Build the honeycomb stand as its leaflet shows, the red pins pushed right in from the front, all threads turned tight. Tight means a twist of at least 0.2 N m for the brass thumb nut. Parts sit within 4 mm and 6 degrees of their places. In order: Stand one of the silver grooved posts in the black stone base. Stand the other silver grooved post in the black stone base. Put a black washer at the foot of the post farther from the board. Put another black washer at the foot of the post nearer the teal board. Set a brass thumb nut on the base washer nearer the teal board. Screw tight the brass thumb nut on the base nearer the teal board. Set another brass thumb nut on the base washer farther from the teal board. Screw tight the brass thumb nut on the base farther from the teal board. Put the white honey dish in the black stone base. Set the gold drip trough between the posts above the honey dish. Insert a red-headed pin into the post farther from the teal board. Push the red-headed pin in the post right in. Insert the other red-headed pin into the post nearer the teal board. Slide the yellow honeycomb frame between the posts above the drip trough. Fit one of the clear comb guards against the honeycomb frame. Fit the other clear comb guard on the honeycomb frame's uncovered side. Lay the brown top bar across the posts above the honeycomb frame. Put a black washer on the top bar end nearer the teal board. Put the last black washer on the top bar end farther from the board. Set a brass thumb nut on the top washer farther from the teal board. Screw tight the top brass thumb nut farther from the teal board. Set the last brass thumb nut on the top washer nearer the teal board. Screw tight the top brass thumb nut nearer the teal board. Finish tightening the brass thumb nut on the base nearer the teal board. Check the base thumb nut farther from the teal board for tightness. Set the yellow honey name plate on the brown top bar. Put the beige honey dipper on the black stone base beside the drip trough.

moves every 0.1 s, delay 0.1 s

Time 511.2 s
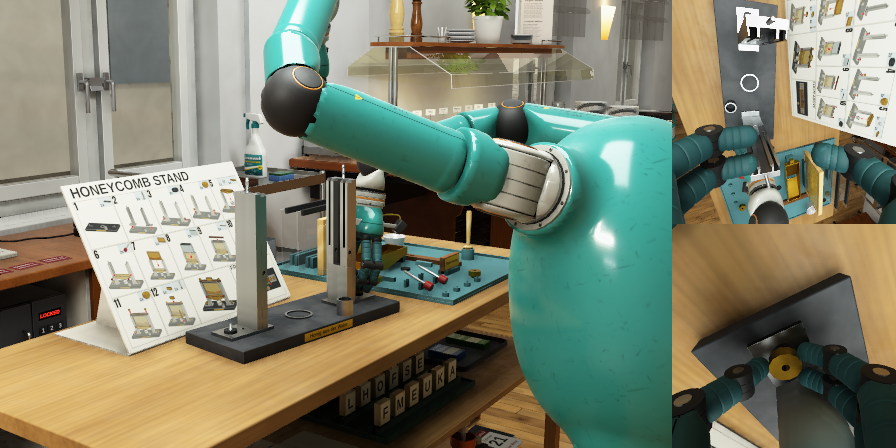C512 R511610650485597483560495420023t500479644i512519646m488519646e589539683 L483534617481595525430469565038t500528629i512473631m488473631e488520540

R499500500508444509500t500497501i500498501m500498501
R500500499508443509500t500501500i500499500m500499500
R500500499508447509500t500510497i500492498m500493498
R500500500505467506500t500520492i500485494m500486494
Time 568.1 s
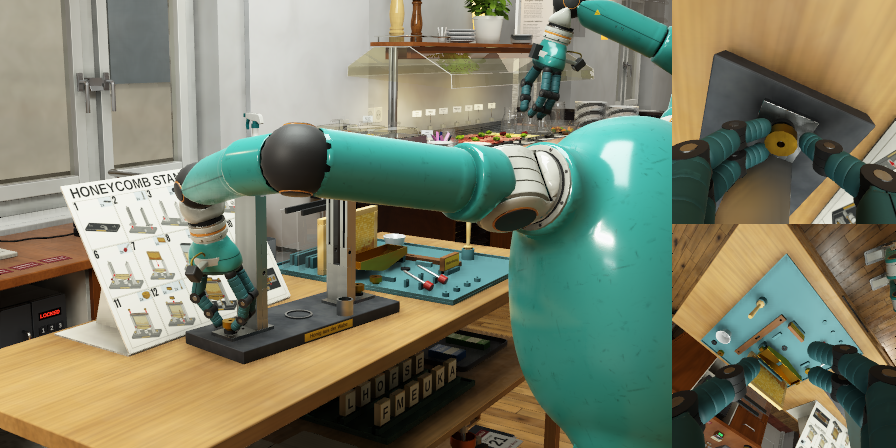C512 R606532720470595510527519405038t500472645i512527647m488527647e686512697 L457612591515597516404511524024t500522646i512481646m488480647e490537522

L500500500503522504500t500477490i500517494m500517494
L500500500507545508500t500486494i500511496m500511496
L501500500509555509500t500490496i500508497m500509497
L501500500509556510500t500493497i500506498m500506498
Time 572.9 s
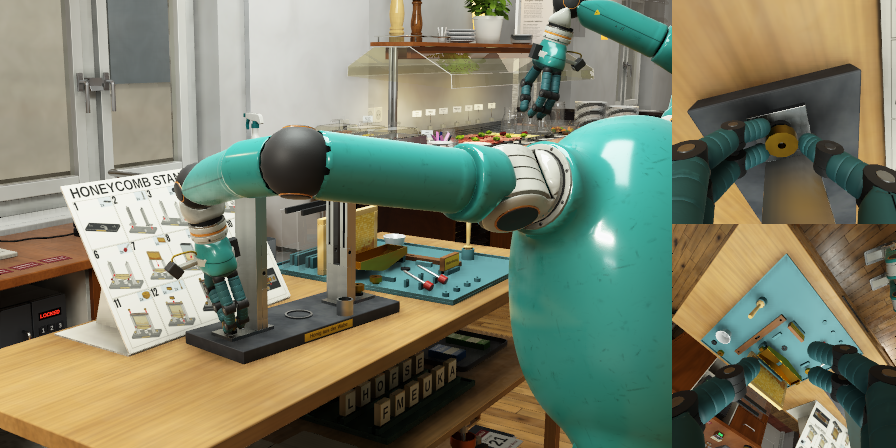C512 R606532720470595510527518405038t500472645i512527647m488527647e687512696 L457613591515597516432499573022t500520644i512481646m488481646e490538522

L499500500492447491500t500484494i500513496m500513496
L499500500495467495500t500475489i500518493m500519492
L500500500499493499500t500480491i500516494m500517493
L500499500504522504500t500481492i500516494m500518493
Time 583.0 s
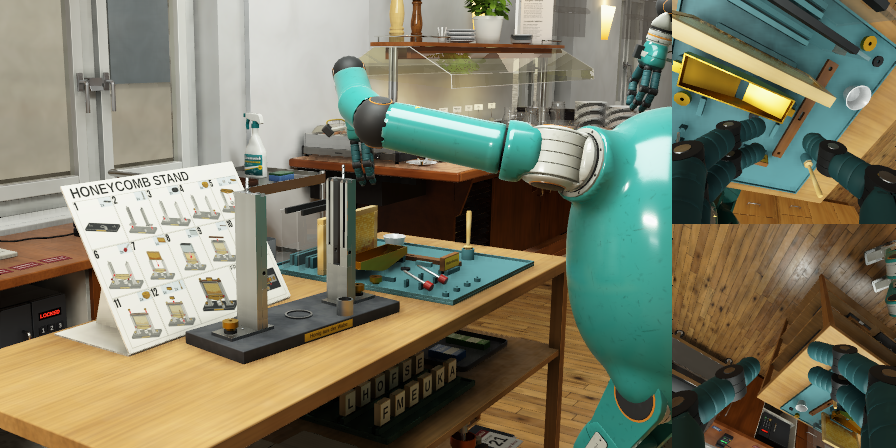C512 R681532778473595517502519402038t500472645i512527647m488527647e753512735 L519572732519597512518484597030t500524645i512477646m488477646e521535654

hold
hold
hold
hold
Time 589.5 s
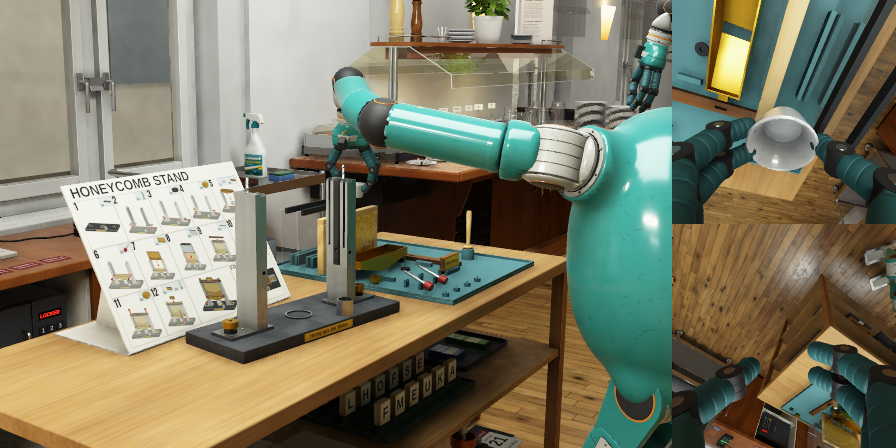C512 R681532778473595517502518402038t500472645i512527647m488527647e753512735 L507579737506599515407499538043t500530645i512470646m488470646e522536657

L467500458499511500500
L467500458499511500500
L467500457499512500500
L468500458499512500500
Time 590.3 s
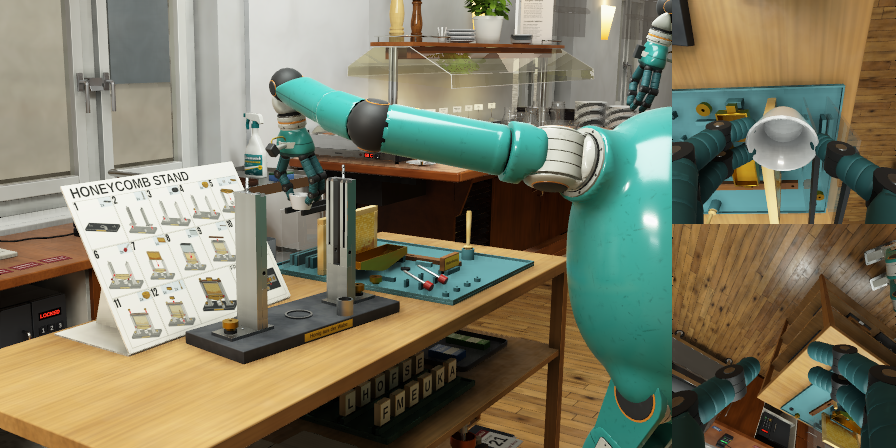C512 R681532778473595517502518402038t500472645i512527647m488527647e753512735 L479579699511599511427501568043t500530645i512470646m488470646e518535633

L490508450500512499500
L498511449500513499500
L503513449500512500500
L506514450500512500500
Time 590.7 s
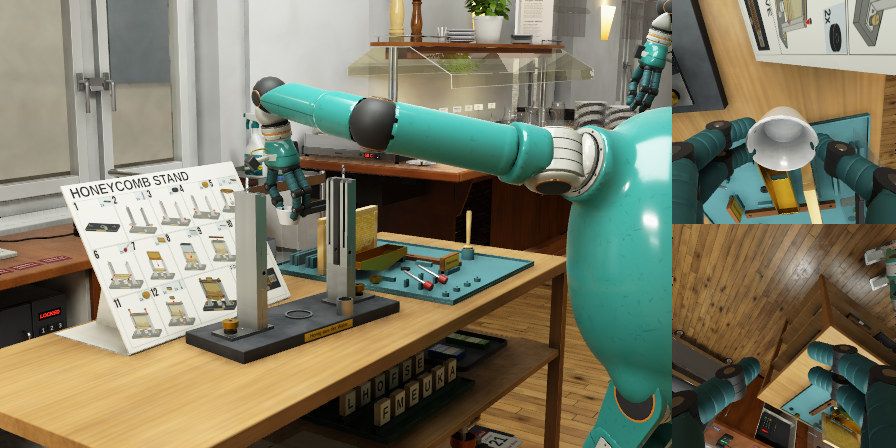C512 R681532778473595517502518402038t500472645i512527647m488527647e753512735 L477583679514599509439501579043t500530645i512470646m488470646e519534621

L507514450501512499500
L507515450501511498500
L507515449501511499500
L506514449500512499500
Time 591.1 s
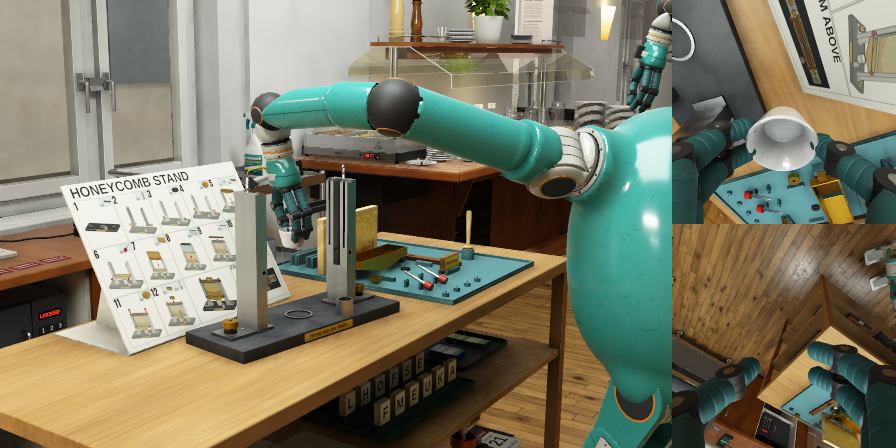C512 R681532778473595517502518402038t500472645i512527647m488527647e753512735 L481591653517598508456500590043t500530645i512470646m488470646e528523600

L506514450500512499500e516486479
L507515451501512499500e515489480
L507515452501511499500
L505515456500510499500
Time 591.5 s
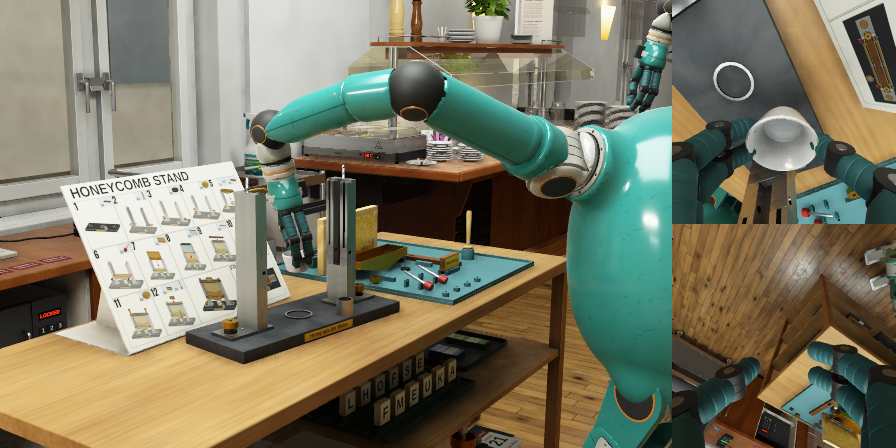C512 R681532778473595517502519402038t500472645i512527647m488527647e754512735 L483596634519598506471500596043t500530645i512470646m488470646e533518594

L503518473500507499500
L501519490
L500512498
hold
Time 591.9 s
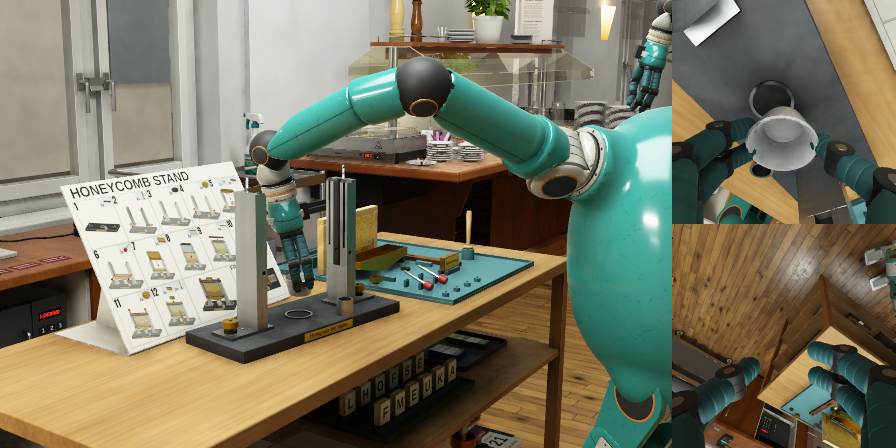C512 R681532778473595517502518402038t500472645i512527647m488527647e754511735 L485604624521598504478500598043t500530645i512470646m488470646e535517591

L500500500
hold
L500501499
L500507496
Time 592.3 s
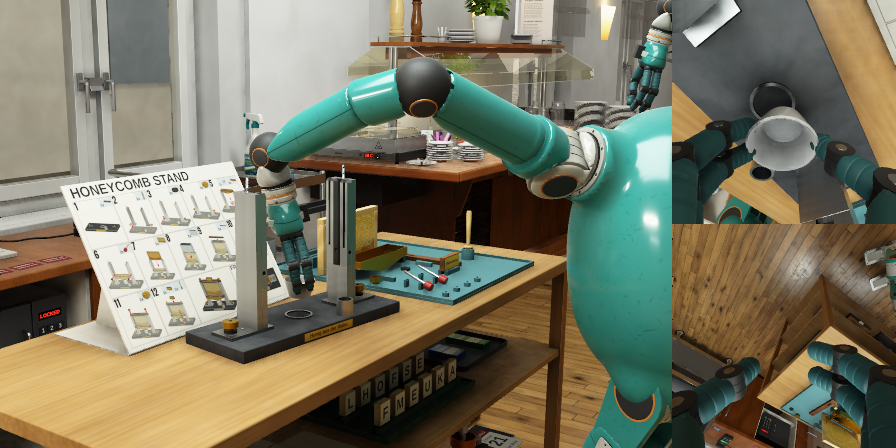C512 R681532778473595517502519402038t500472645i512527647m488527647e754511735 L485604624520598504478500598043t500530645i512470646m488470646e535517591

L499513492
L499514492
L499513495
L500510498
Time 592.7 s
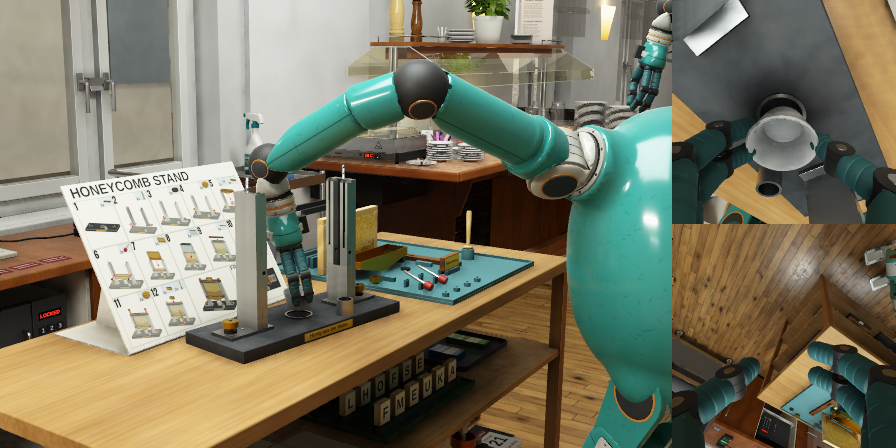C512 R681532778473595517502519402038t500472645i512527647m488527647e754511735 L485609621521598504479500598043t500530645i512470646m488470646e534518592

L500508499
L500505500
L500502500
hold
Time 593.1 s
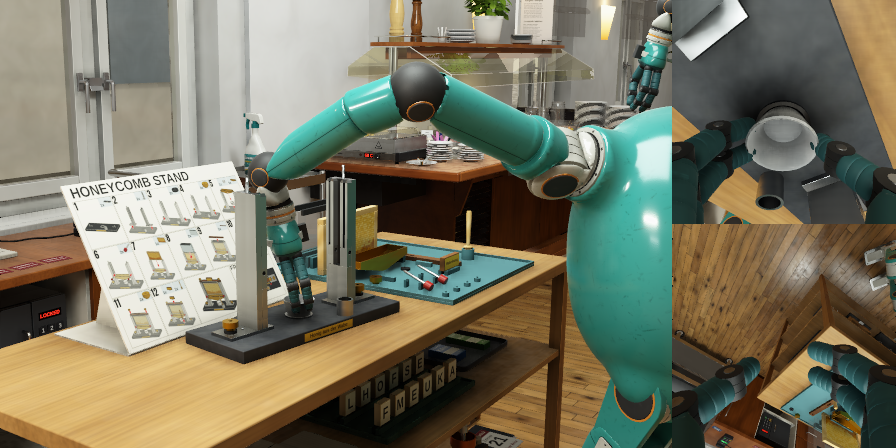C512 R681532778473595517502519402038t500472645i512527647m488527647e754511735 L485612620521598504478500598043t500530645i512470646m488470646e533519592

hold
Lt500494499i500505499m500505499
Lt500499500i500500501m500500501
Lt500502500i500498500m500498500
Lt500503500i500497500m500497500
Lt500504500i500496500m500496500
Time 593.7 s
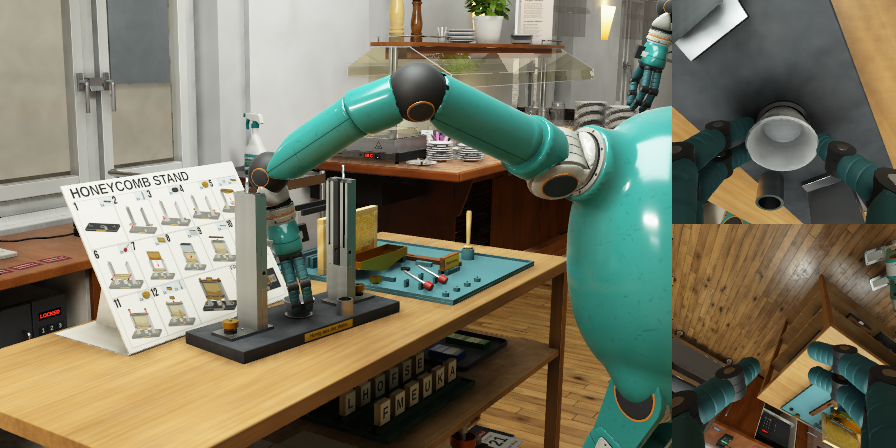C512 R681532778473595517502518402038t500472645i512527647m488527647e753511735 L485612620521598504478500598047t500532645i512469647m488468647e533519592

Lt500506500i500494500m500494500
hold
hold
hold
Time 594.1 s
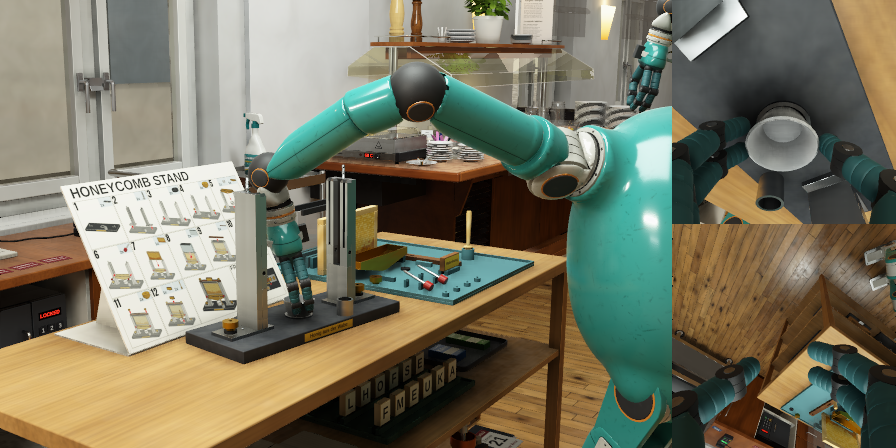C512 R681532778473595517502519402038t500472645i512527647m488527647e754511735 L485613620521598504478500598058t500538645i512463647m488463646e533519592

hold
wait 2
L500488500t500504500i500496500m500496500
L500476503
L500470515i500497500m500497500
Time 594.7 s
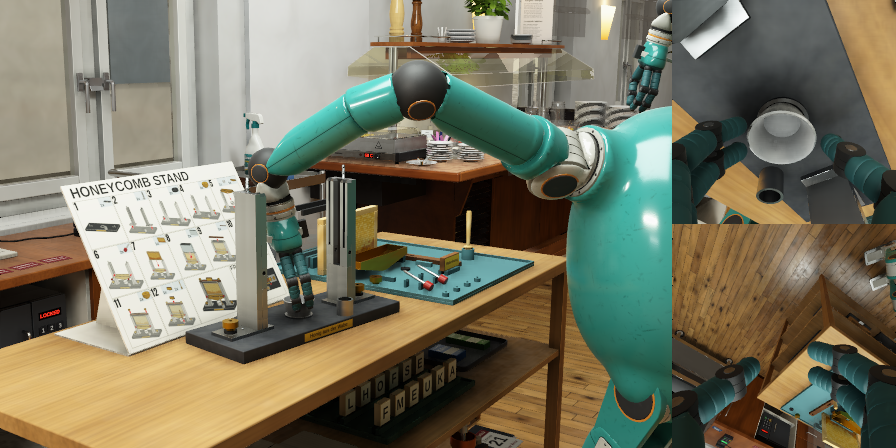C512 R681532778473595517502519402038t500472645i512527647m488527647e753511735 L484607621520598504478500598063t500541645i512460647m488460646e535517591

L500469529
L500471539
L500474544
L500475547500499500500
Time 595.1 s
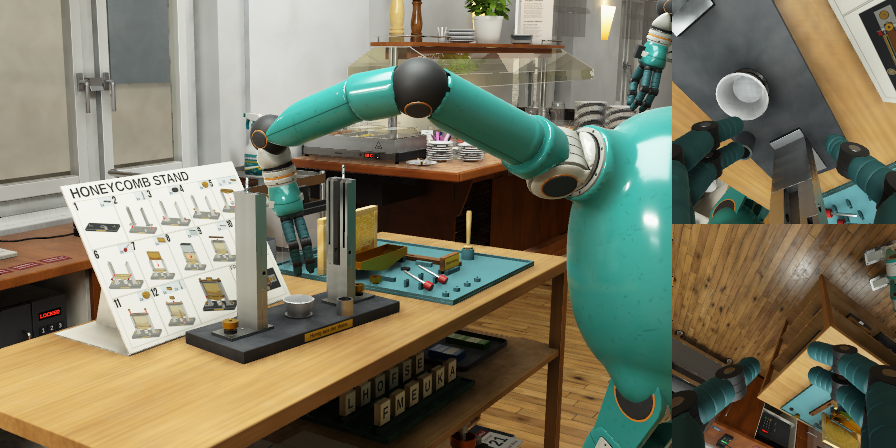C512 R681532778473595517502519402038t500472645i512527647m488527647e753511735 L484595637520598504478500598066t500542645i512459646m488459646e533518594

L502477547501497501500
L506481548502492504500
L511486549503487506500
L517491548504481509500
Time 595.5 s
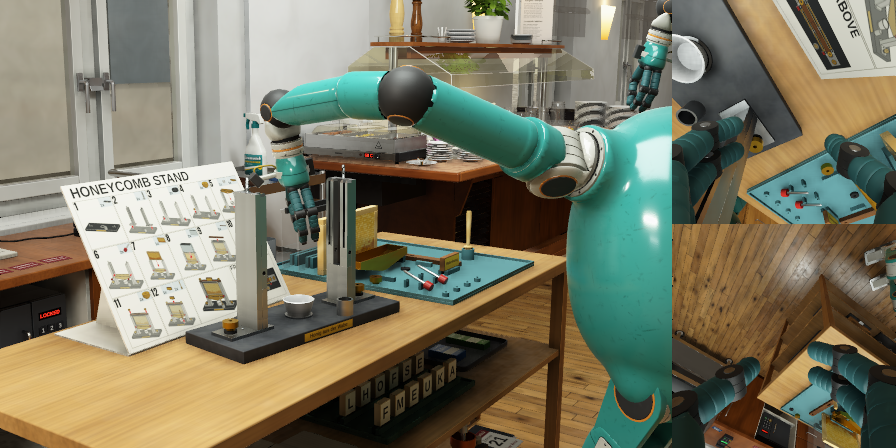C512 R681532778473595517502519402038t500472645i512527647m488527647e753511735 L486586658514599509467496594066t500542645i512459646m488459646e529521598

L521496548505475511500
L524499547505472512500
L525501547505472513500
L527503546505474512500
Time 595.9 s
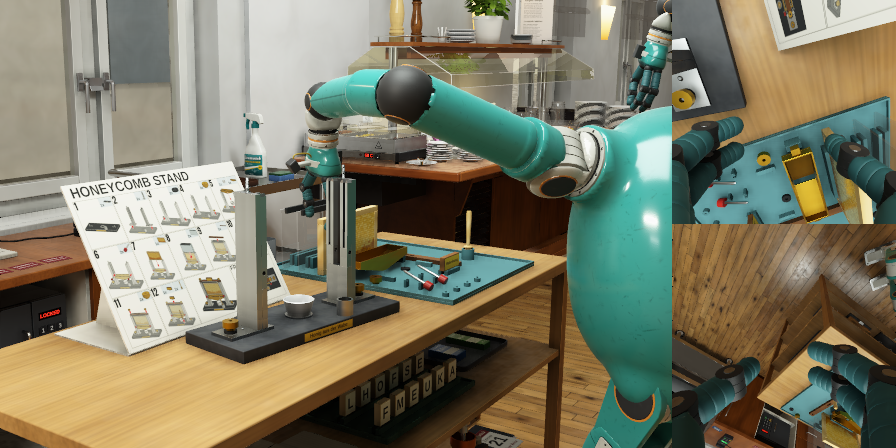C512 R681532778473595517502519402038t500472645i512527647m488527647e753511735 L496585680490598516436481574066t500542645i512459646m488459646e528521600

L529505545505478509500
L532509541504485506500
L535512537502490504500e484521535
L537515534501495502500
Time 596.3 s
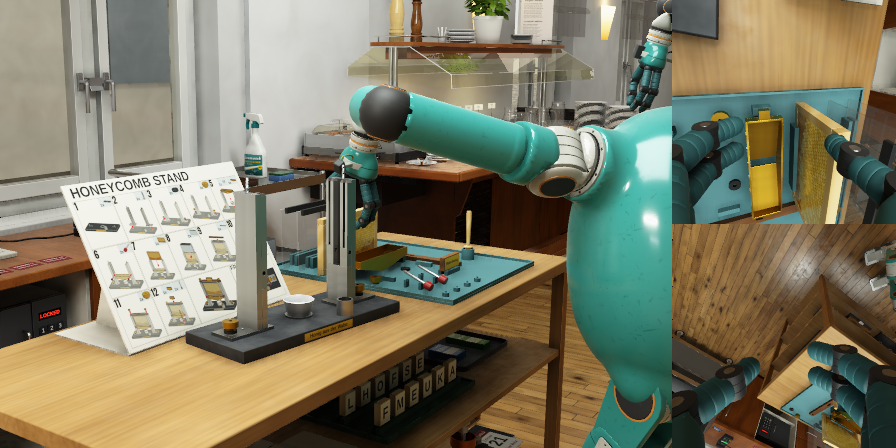C512 R681532778473595517502519402038t500472645i512527647m488527647e754511735 L510589698476595517423470556066t500542645i512459646m488459646e521530613

L538515533
L536518530
L531518527
L517520518
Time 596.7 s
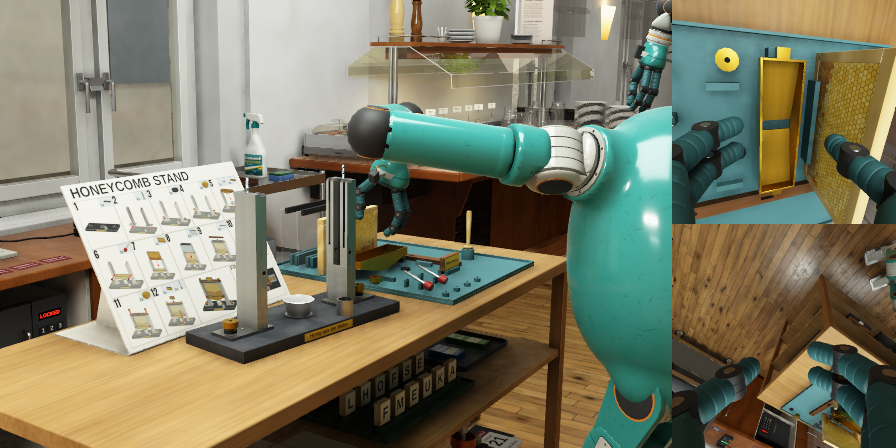C512 R681532778473595517502518402038t500472645i512527647m488527647e754511735 L526596712475595518422469555066t500542645i512459646m488459646e517540630

L503519509
L498512503
hold
hold
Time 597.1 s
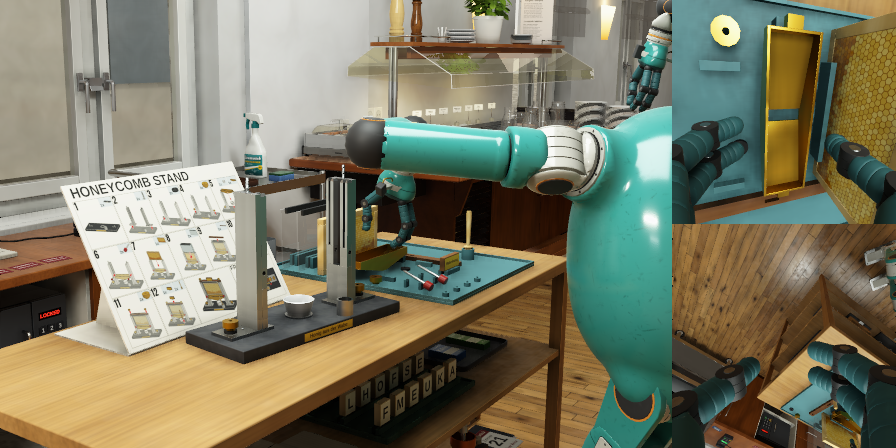C512 R681532778473595517502519402038t500472645i512527647m488527647e754511735 L526601715475595518422469555066t500542645i512459646m488459646e517543633

hold
L498508503
L495516507
L494521509
L493522508
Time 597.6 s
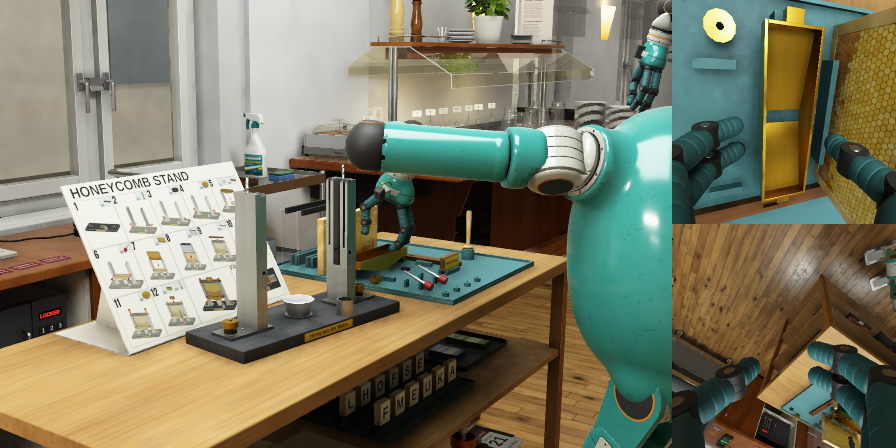C512 R681532778473595517502519402038t500472645i512527647m488527647e754511735 L525606717475595518422469555066t500542645i512459646m488459646e517546635

L494520506
L496515503
L498509502e500500503
L501508499499501500500e499500502
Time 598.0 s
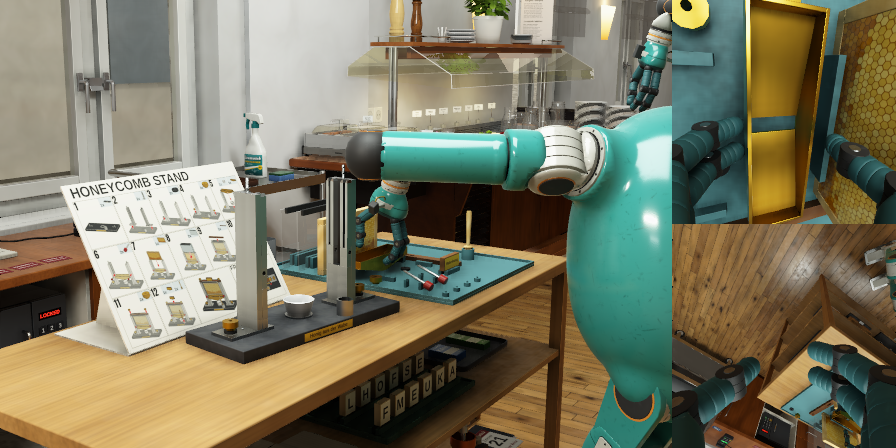C512 R681532778473595517502519402038t500472645i512527647m488527647e753511735 L523613719475595518422469555066t500542645i512459646m488459646e517549637

hold
hold
Lt500496500i500504500m500504500
Lt500488500i500512500m500512500
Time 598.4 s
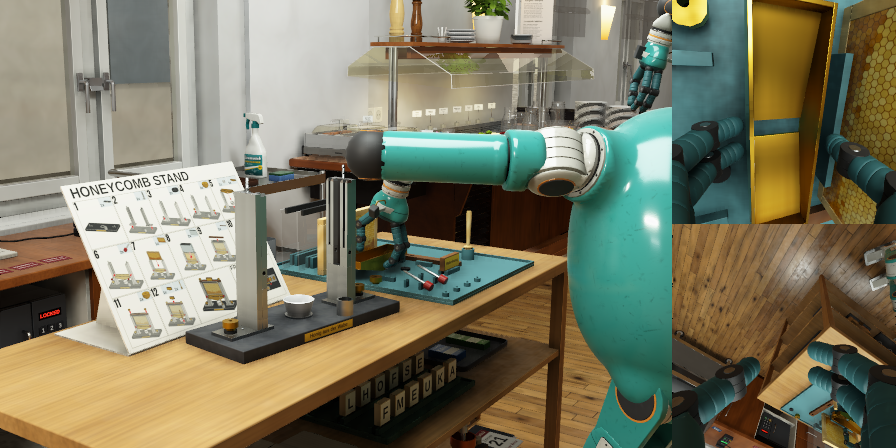C512 R682532778473595517502518402038t500472645i512527647m488527647e753512735 L523614719474595518423469556066t500542645i512459646m488459646e517549637

Lt500495500i500504500m500504500
Li500501500m500501500
Lt500494499i500504499m500504499
Lt500486497i500511498m500510498
Lt500479495i500516497m500516497
Li500516497
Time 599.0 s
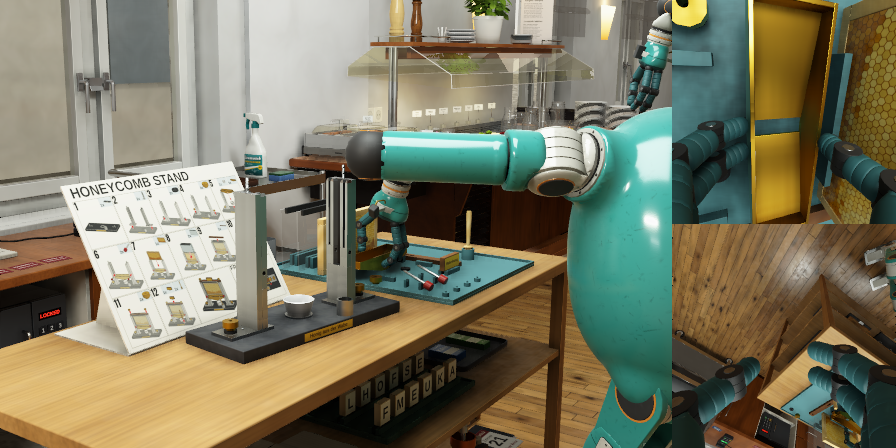C512 R682532778473595517502518402038t500472645i512527647m488527647e753512735 L523614719474595518423469556054t500536645i512464646m488464646e517549637

Lt500480495i500517497m500516497
Lt500484496m500513498
Lt500483496i500513498m500513498
hold
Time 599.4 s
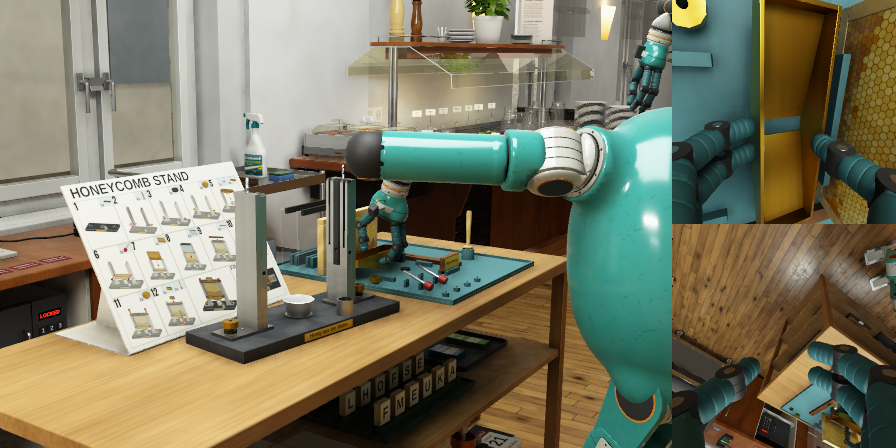C512 R681532778473595517502519402038t500472645i512527647m488527647e753512735 L523613719474595518423469556043t500531644i512470646m488470646e517549637

hold
L500491500
L501480500t500485496i500510498m500510498
L506467504t500488497i500509498m500508498
L513458507t500490498i500507499m500507499
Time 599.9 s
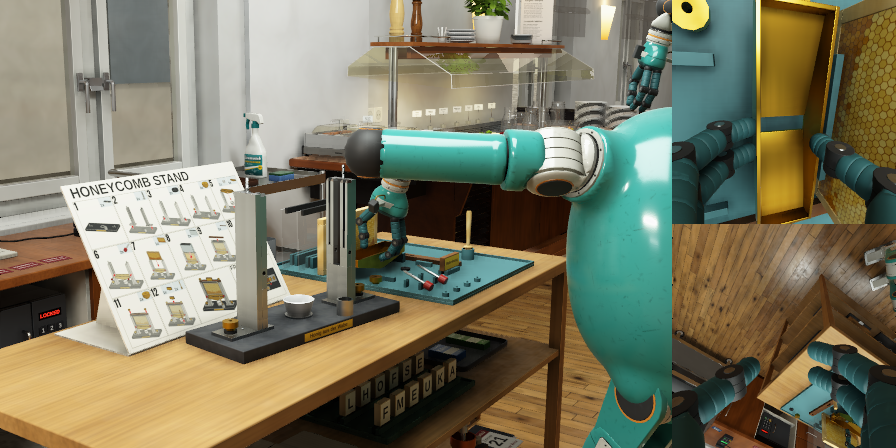C512 R681532778473595517502519402038t500472645i512527647m488527647e753512735 L523608719474595517423469556042t500530645i512471646m488471646e517546637

L518454510t500492498i500506499m500505499
L520455513t500493498i500505499
L521457514t500494498i500504499m500504499
L522455512t500495499i500503499m500503499
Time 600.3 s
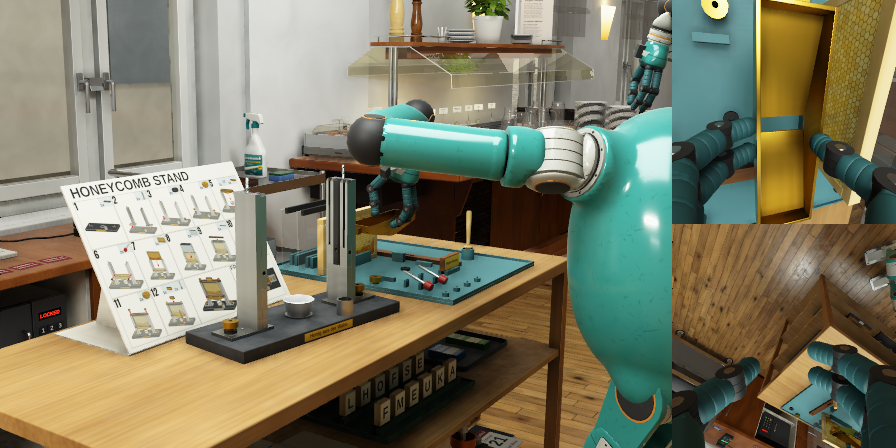C512 R681532778473595517502519402038t500472645i512527647m488527647e753512735 L531589724475595518423469556042t500529645i512471646m488471646e518541646

L523455511t500493499i500506499m500506499
L522458512t500504502i500498501m500498501e510477523
L521459513e513466520
L521457513e515461516
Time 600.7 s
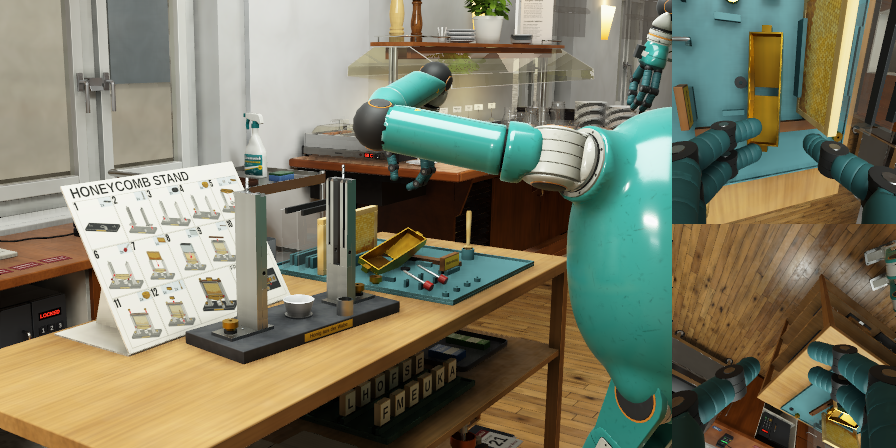C512 R681532778473595517502519402038t500472645i512527647m488527647e753512735 L540571729474595518423469555033t500524644i512474646m488474645e521535654

L517468509e513470512
L508485504e506487505
Lt500501500e501498501
hold
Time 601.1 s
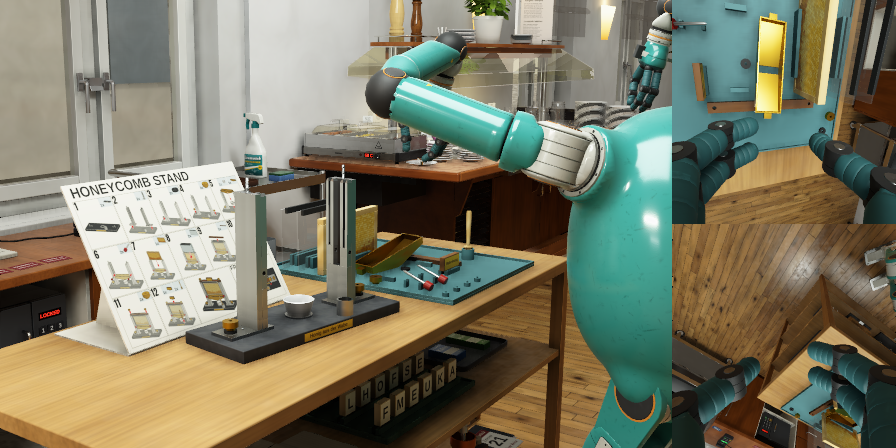C512 R682532778473595517502518402038t500472645i512527647m488527647e753512735 L547558733474595517423469555041t500529646i512471646m488471646e526523659

hold
hold
L497511498499500500500t500507500i500493500m500493500
L493524497498500499500t500512500i500488500m500488500
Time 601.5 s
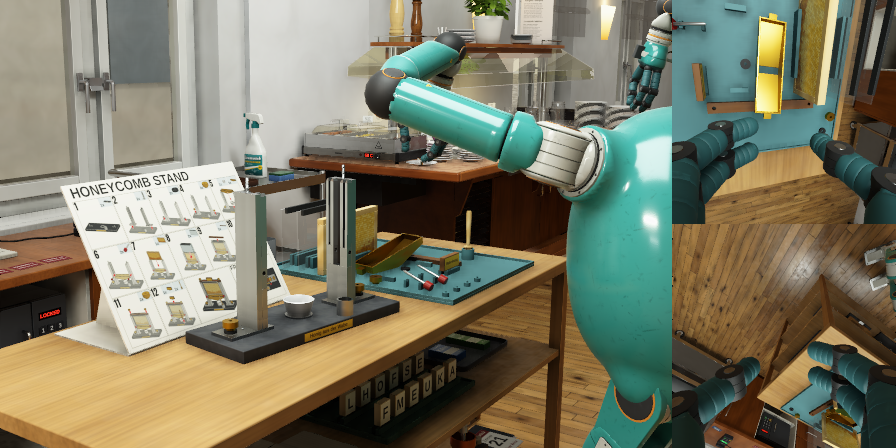C512 R681532778473595517502519402038t500472645i512527647m488527647e753512735 L546558733474595517423469555042t500530646i512471646m488471646e526522659

L489537495498501498500
L486545494497501498500
L485550493496501499500
L486551493497501499500
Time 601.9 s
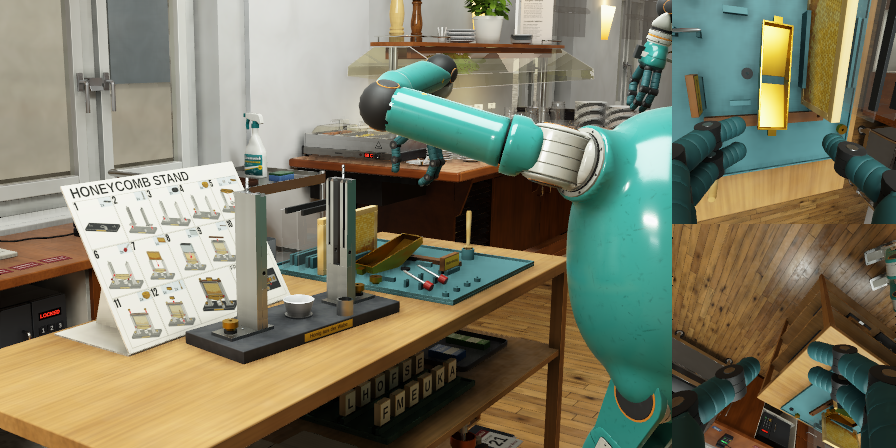C512 R681532778473595517502519402038t500472645i512527647m488527647e753512735 L541576730477596513423473557064t500541646i512460647m488460646e522531655

L487549494497501498500
L487545495497500498500
L490535498
L494524500e499506499
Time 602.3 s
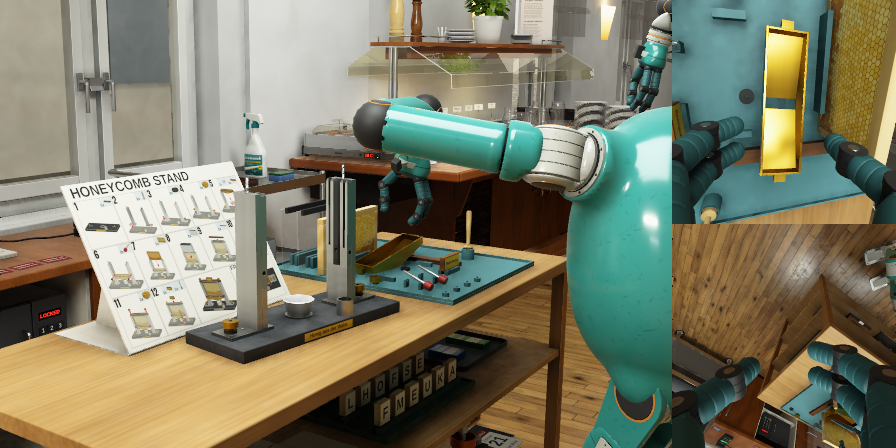C512 R681532778473595517502519402038t500472645i512527647m488527647e753512735 L535596727479597509423478559065t500542646i512460646m488460646e520539652

L497512501
L499504500
hold
hold
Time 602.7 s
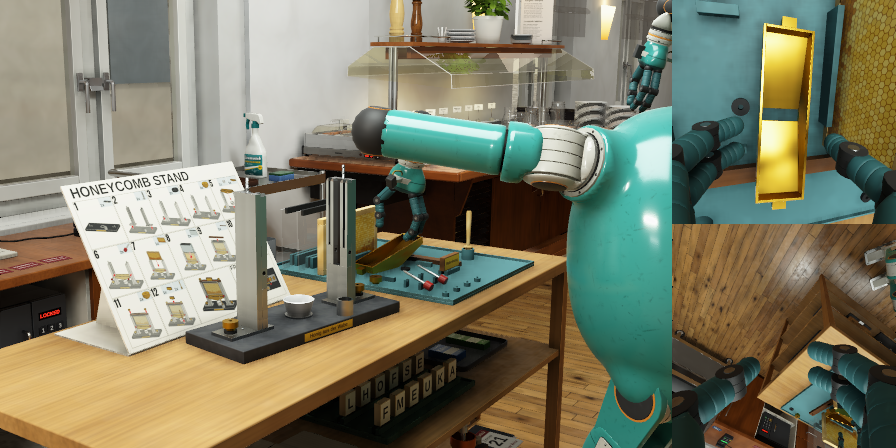C512 R681532778473595517502519402038t500472645i512527647m488527647e754512735 L534601727479597509423478559065t500542646i512460646m488460646e520539652

L498508501
L496517502
L495522502
L495522503
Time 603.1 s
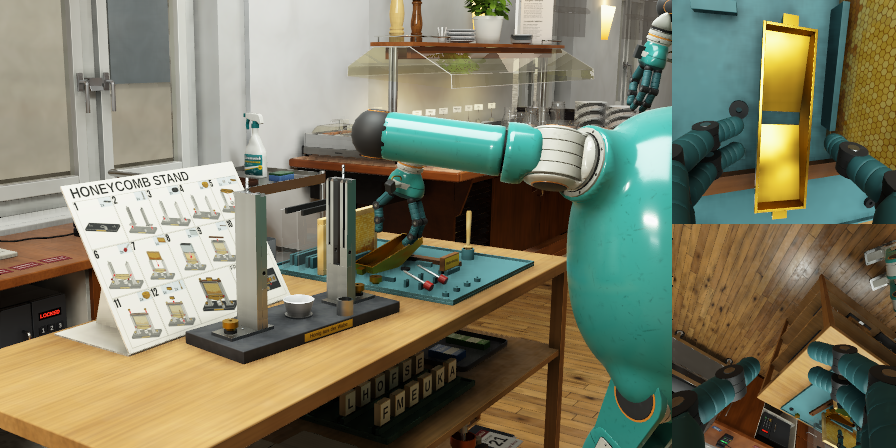C512 R681532778473595517502519402038t500472645i512527647m488527647e753512735 L533605728479597509423478559065t500542646i512460646m488460646e520541652

L495521502
L496516502
L498509501
hold
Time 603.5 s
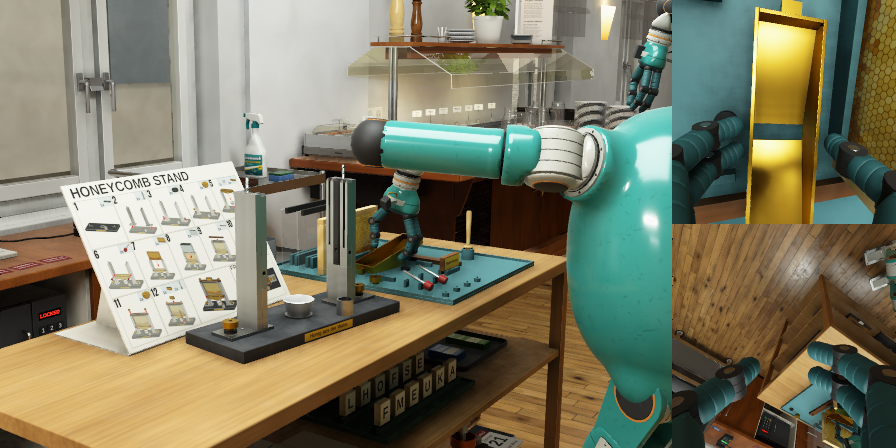C512 R681532778473595517502519402038t500472645i512527647m488527647e753512735 L531614729479597509423478559065t500542646i512460646m488460646e520545653

hold
hold
Lt500492500i500508500m500508500
Lt500498500i500502500m500502500
Lt500491499i500507500m500507500
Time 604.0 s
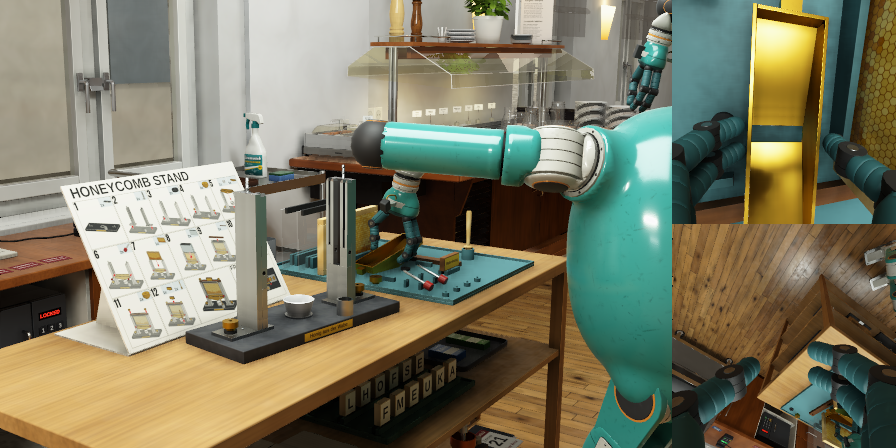C512 R681532778473595517502519402038t500472645i512527647m488527647e753512735 L531614729479597509423478559059t500539646i512462647m488462646e520546653

Lt500495500i500505500m500499500
hold
Lt500497500i500503500m500503500
Lt500489498i500508499m500510499
Lt500481495i500515497m500516497
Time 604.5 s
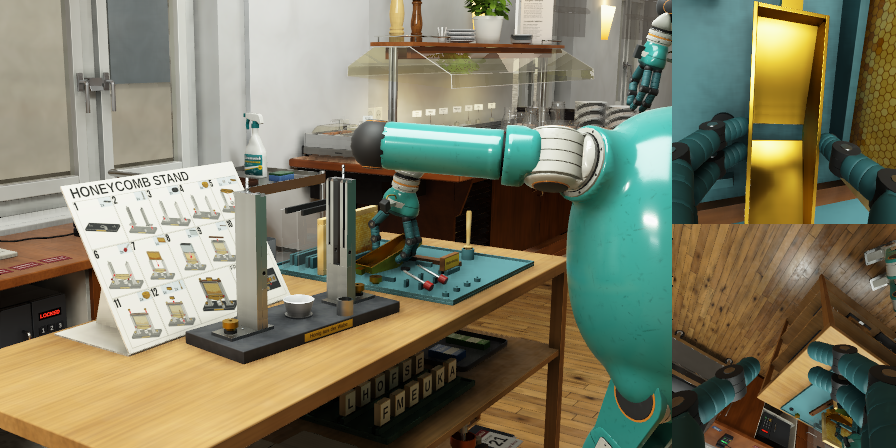C512 R681532778473595517502519402038t500472645i512527647m488527647e753512735 L531614729479597509423478559054t500535646i512465647m488464647e520546653

Lt500479494i500516496m500516497
Lt500479494i500517496m500517497
hold
hold
L501488500t500480495
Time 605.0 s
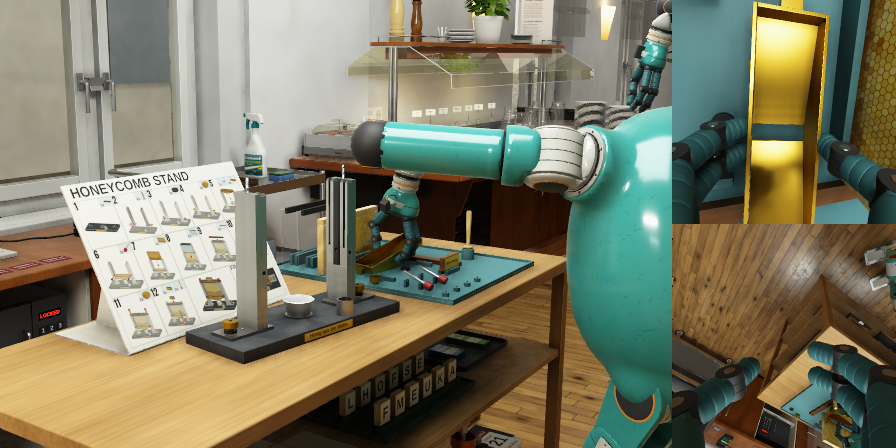C512 R681532778473595517502519402038t500472645i512527647m488527647e753512735 L531614729479597509423478559052t500534645i512466647m488464646e520546653

L502474500
L506461503
L511454505
L516450507500501500500
